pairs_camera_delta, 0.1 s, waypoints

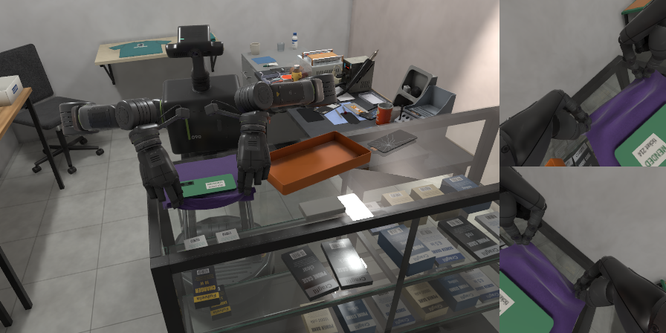R -174 82 886, 14 82 56, 42 46 -78, 0, tips 15 39 125, 24 48 125, 8 51 126, -9 40 57, -21 40 52. L -13 55 914, -5 85 52, -3 -53 85, 0, tips 16 -40 125, 24 -47 125, 7 -51 127, -10 -41 58, -21 -40 52. Base. Camera 586, -5 -84 -54

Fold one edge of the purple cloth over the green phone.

R: position x=-9 y=-29 z=+19 rotation rx=+0.1 ry=+0.3 rz=+0.4 thumb thumb_x=+2 thumb_y=+23 thumb_z=-9 index index_x=-4 index_y=-9 index_z=-4 middle middle_x=-2 middle_y=-10 middle_z=-5 ring ring_x=+0 ring_y=+0 ring_z=+0 little little_x=+0 little_y=+0 little_z=+0 | L: position x=-8 y=-29 z=+18 rotation rx=+0.1 ry=-0.2 rz=-0.6 thumb thumb_x=+1 thumb_y=-12 thumb_z=-4 index index_x=-1 index_y=+4 index_z=-1 middle middle_x=-1 middle_y=+8 middle_z=-4 ring ring_x=+0 ring_y=-2 ring_z=-1 little little_x=+0 little_y=-1 little_z=-1 | base forward=+0 left=+0 turn_left=+0.0
